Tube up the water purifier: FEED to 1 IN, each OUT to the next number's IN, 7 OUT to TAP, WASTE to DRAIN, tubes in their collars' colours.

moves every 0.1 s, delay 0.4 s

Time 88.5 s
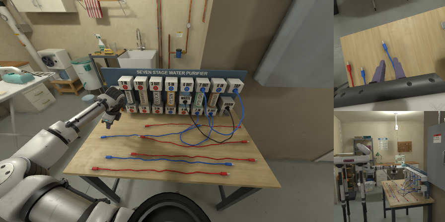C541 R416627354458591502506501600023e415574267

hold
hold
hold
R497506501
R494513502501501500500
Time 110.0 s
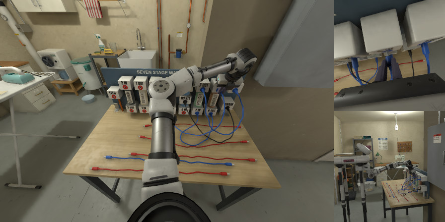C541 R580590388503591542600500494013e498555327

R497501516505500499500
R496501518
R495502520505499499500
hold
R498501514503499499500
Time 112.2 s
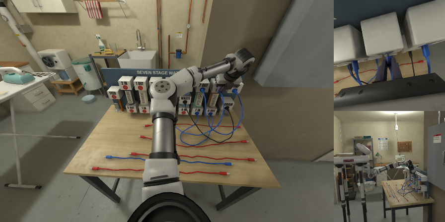C541 R580590390503591542600500493013e499556328

R497501515503499500500
R499500507501499500500
R500500504
R500500503500499500500
hold
hold
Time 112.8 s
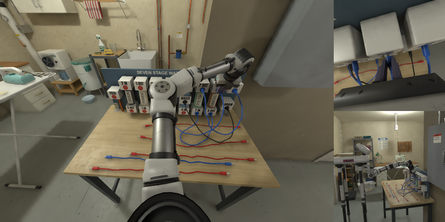C541 R580590390503591542600500492013e499556329

R500501500500500500500
hold
hold
hold
R500500500500500500500
hold
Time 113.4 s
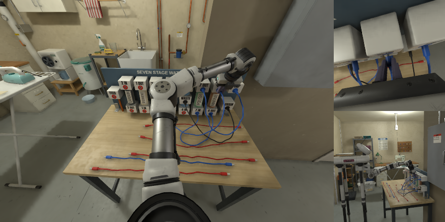C541 R581590389503591542600500493013e499556328

hold
hold
R500500500500500500510
R500500500500500500506
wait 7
R500501497
R500502493
R500503489500499499500
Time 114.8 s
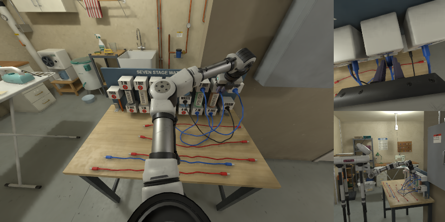C541 R580590389503590542600500493019e499556328

R499503487
R499503489
hold
hold
hold
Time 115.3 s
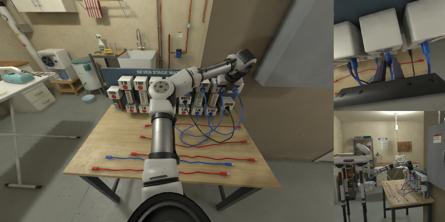C541 R580590387503590543600500493019e497556328

R500500500499500500481
hold
hold
hold
hold
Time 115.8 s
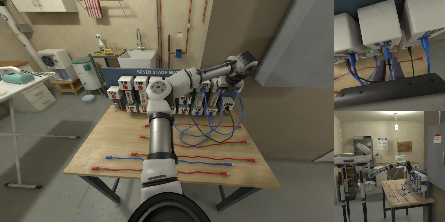C541 R580591384503591542600499494019e496556328

hold
R501500501
R501500503500501501500
R501501507
R499502512502501500500
R497502516505500500500
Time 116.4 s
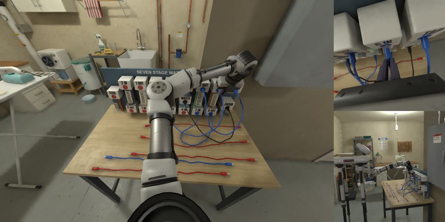C541 R580591384503591542600499494008e496556328

R496503519506500499500
R496503520
R496503520505499499500
hold
R496504516
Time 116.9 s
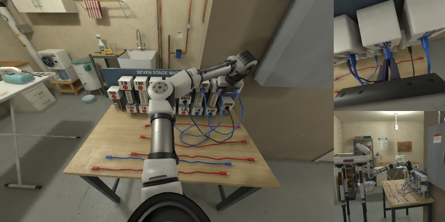C541 R580591385502591542600501493008e497557329

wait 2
R497503511502499500500
R499503506500499500500e501497499
R500502502499499500500
R501502500499499500500
R500502499
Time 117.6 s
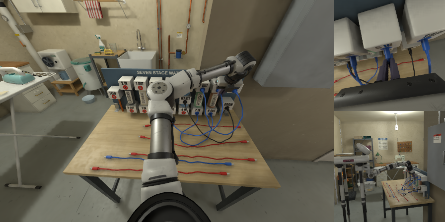C541 R580591387503590543600500492007e496557329

hold
hold
R500500500500500500500
hold
hold
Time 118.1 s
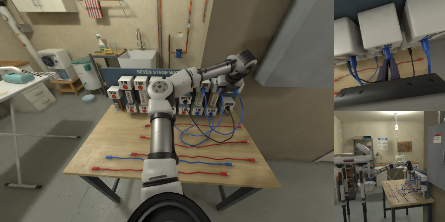C541 R580591385503591542600500493007e497556328

hold
R500500500
hold
hold
hold
R500500500500500500516
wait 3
R500500500
hold
hold
R500495496
R500486490499500500500
